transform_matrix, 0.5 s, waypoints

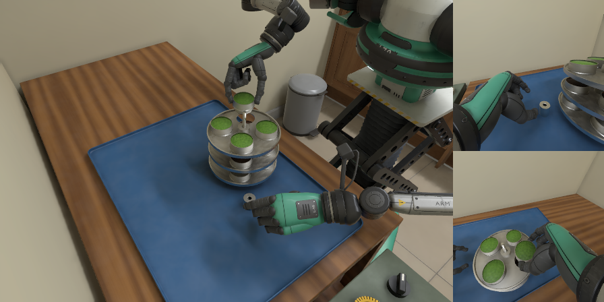R 502 -66 999, 29 46 -84, 84 -55 -1, 31, tips 15 15 124, 15 77 126, 6 45 63, -10 43 56, -22 42 51. L 583 149 881, 30 -67 -68, -92 -1 -40, 26, tips 15 -18 124, 15 -75 125, 7 -43 74, -10 -40 66, -22 -39 60. Camera 814 461 1410, -32 -64 -69, -89 45 -1
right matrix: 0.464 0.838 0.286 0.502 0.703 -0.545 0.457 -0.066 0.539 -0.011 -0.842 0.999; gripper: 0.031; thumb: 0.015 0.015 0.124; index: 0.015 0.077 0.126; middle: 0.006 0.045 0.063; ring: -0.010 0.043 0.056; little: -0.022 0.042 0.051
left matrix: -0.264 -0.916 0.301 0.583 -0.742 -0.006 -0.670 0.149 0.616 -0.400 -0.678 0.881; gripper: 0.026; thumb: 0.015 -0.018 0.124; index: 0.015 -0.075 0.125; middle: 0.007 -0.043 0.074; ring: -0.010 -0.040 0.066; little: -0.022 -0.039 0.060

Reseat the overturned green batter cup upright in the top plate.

right matrix: 0.470 0.819 0.328 0.500 0.666 -0.574 0.477 -0.057 0.579 -0.006 -0.815 0.993; gripper: 0.016; thumb: 0.017 0.034 0.122; index: 0.017 0.058 0.122; little: -0.021 0.042 0.051
left matrix: -0.264 -0.916 0.301 0.582 -0.742 -0.006 -0.670 0.149 0.616 -0.400 -0.678 0.881; ring: -0.009 -0.040 0.066; little: -0.021 -0.039 0.060
